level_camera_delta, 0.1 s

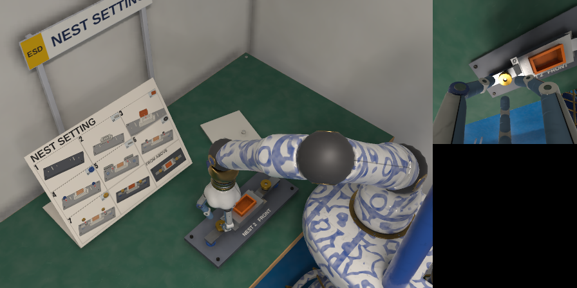R 9 1118 730, -3 100 -1, 98 3 -18, 40, tips 0 -28 147, 25 14 147, -24 14 147. Base. Camera 1214, 0 75 66, 100 0 0

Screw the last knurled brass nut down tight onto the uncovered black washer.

R494466501496494510519t500491499i507505500m492504500 B500500500
